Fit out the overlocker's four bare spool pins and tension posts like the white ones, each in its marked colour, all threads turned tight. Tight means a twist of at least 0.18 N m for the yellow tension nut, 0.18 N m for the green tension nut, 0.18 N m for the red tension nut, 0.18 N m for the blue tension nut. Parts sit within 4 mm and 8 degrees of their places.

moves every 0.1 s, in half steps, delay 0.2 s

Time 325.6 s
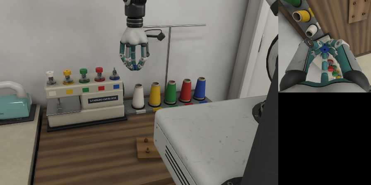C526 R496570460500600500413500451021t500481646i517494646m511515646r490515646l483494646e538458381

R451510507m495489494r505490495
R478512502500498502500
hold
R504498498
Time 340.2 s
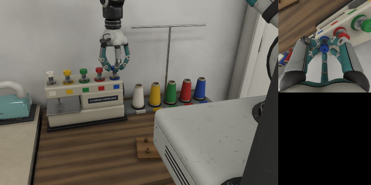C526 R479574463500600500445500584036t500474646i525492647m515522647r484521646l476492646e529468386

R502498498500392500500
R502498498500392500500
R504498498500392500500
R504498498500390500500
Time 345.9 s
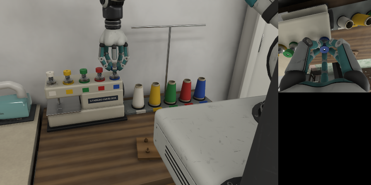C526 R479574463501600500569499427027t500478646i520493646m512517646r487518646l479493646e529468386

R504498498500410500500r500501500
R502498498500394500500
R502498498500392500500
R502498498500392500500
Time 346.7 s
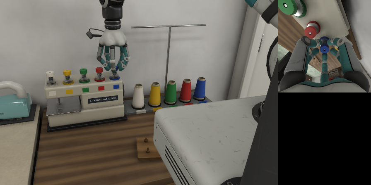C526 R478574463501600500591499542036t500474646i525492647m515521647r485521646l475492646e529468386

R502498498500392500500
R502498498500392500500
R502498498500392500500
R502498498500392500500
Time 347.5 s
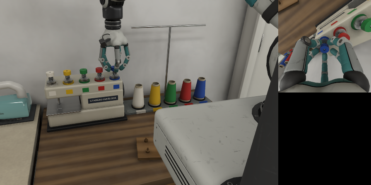C526 R479574463500600500456500590036t500474646i525492647m515521647r485521646l475492646e529468386

R502498498500392500500
R502498498500392500500
R502498498500392500500
R502498498500390500500
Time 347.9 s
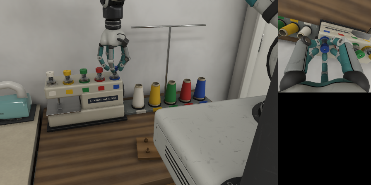C526 R479574463500600500405500531036t500474646i525492647m515521647r485521646l475492646e529467385

R502498498500390500500
R502498498500392500500
R502498498500392500500
R502496498500392500500
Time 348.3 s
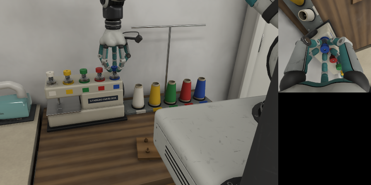C526 R479574463500600500411500454036t500474646i525492647m515521647r485521646l475492646e529468386

R504496498500392500500
R504498498500392500500
R502498498500390500500
R502498498500394500500t500501500i499501500m500499500l501501500
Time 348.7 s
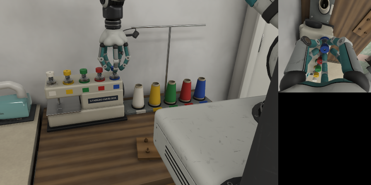C526 R479574463500600500471500404036t500474646i525492647m515521647r485521646l475492646e529468386

R502498498500426500500t500504500i495502500m498496500r502497500l504502500
R502498498500468502500m497496500
Rt500504500i495502500m497496500r502497500l505502500
Rt500504500i494502500m497496500r502496500l505501500
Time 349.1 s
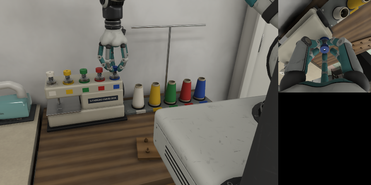C526 R479574463500600500533500406032t500476646i523493647m514520647r486520646l477493647e529468386

Rt500504500i494502500m497496500r502497500l505501500
Rt500504500i499500499m497496500r503496500l505502500
R504498498500502500500t500505500m500500499r503496500l500500499
R502498498500536500500t500501499i496501498m498497498r501499499l503501498
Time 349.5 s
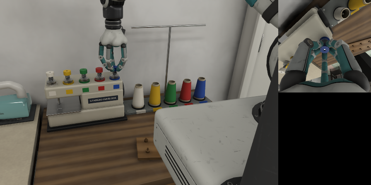C526 R478574463500600500533500406024t500481647i518494648m512516647r488516646l481494647e529468386

R504500498500578500500t500504497i490503496m495493496r503496497l508502496
R504500498500602500500t500506496i487504495m492490494r505493495l512503495
R502498498500608500500t500507496i487505494m491490494r505491495l512504494
R502498498500610500500t500508496i487505493m491489493r506491494l513504493
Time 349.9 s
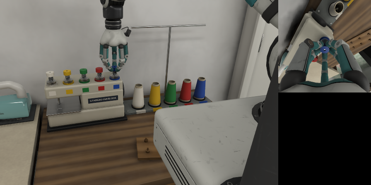C526 R479574463500600500497500400022t500482646i517494647m512515647r489516646l482494647e529468386

R502498498500608500500i486505493r506490494l514504493
R502498500500608500500
R502498500500610500500m491489493l513505493
R502498500500610500500i486504493
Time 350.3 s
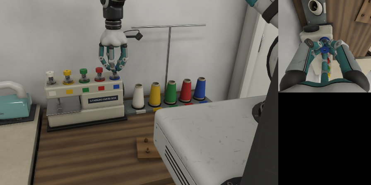C526 R479574463500600500427500432021t500482646i517495647m512515647r489515646l482494647e530467386

R502498500500608500500
R502498500500608500500
R502498500502608500500
R502498500502610500500
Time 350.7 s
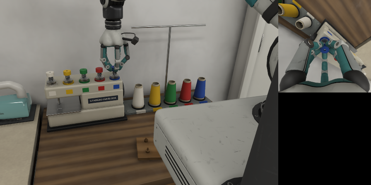C526 R479574463500600500400500505021t500482646i517495647m512515647r489515646l482494647e529468386

R502498500500610500500
R502498500500608500500
R502498500502608500500
R504498500502610500500t500508496m490490493
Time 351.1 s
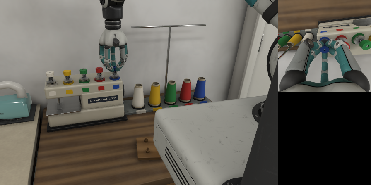C526 R479574463500600500434501575021t500482646i517494647m512515647r489515646l482494647e529468386

R504498500500610502500
R504498500500608500500
R504498500500608500500
R504498500502608500500
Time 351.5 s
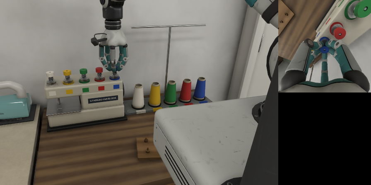C526 R478574463500600500508500600021t500482646i517494647m512515647r489515646l482494647e529468386

R504498500502610500500
R504498500500610500500
R504498500500608500500
R504498498500608500500
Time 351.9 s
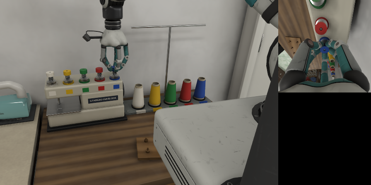C526 R478574463500600500577500564021t500482646i517494647m511515647r489515646l482494647e529468386

R504498498500608500500
R504498498500610500500
R504498498500610500500
R504498498500608500500
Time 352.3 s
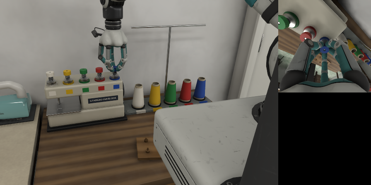C526 R478574463500600500600500490021t500482646i517495647m511515647r489515646l482494647e529468386

R504498498500588500500t500505498i493502497m495495497r504495497l507503497
R502498498500548500500t500501500i499500500m499499500r500499500l501500500
R502498498500516500500t500499500i501500500m500501500r500501500l499500500
R502498498m500501500
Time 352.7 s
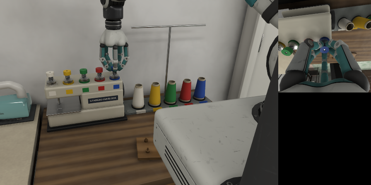C526 R479574463500600500571500429021t500482646i517494647m511515647r488515646l482494647e530468386

Rt500499499i501500499m500501499r500500499l499500499
Rt500499499m501501499r499501499
Rt500495500i504498500m503504500r497504500l496499500
Rt500494500i508497499m504505499r496506500l494498499
R502498498500468500500i506498500m503504500r497504501l495499500
R502498498500426500500m501502500r499502501l498499500
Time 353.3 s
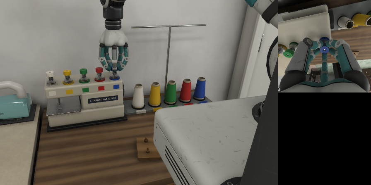C526 R479574463500600500569500427027t500479646i519494647m513517647r487517646l479493647e529468386

R502498498500400500500
R502496498500392500500
R502496498500390500500t500500501
R504498498500392500500
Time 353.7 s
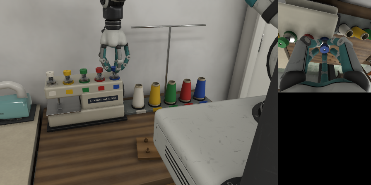C526 R479574463500600500593500464036t500474646i525492647m516521647r484521647l475492647e529468386

R504498498500392500500
R502498500500392502500
R502498500500390502500
R502498498500390500500
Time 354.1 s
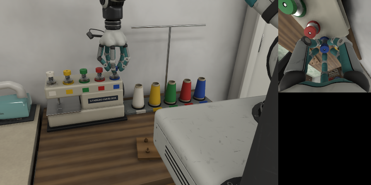C526 R479574463501600500591499542036t500474647i525492647m515521647r485521647l475491647e529468386

R502498498500392500500
R502496498500392500500
R504498498500392500500
R504498498500392500500
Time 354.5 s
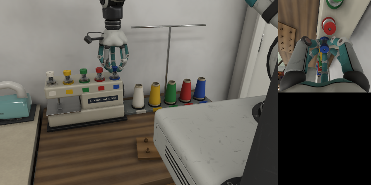C526 R478574463500600500524500597036t500474647i525492647m515521647r485521647l475491647e529468386

R502498498500392500500
R502496498500390500500
R502498498500390500500
R502498498500392500500
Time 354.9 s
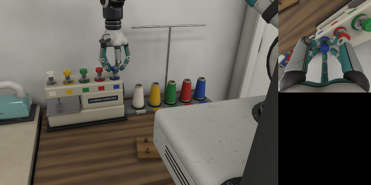C526 R479574463500600500456500590036t500474647i525492647m515521647r485521647l475491647e529468386

R502498498500392500500
R502496498500392500500
R502498498500392500500
R502498498500392500500
